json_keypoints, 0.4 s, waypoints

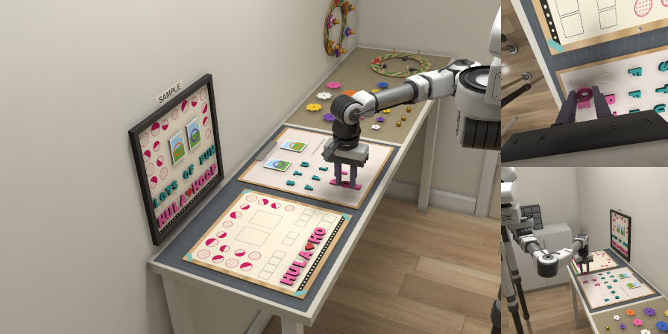R 574 -66 48, 0 -1 -100, 100 2 0, 29. Base. Camera 135 1134 929, 44 -72 -54, -87 -48 -7
{"arm": {"points": [574.3, -65.3, 168.3, 549.3, -66.7, 48.4, 598.6, -66.0, 48.3]}, "base": [0.0, 0.0, 0.000]}

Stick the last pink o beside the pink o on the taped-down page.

{"arm": {"points": [575.7, 39.3, 165.8, 553.6, 38.3, 45.7, 598.9, 39.0, 45.9]}, "base": [-0.2, 0.2, 0.000]}
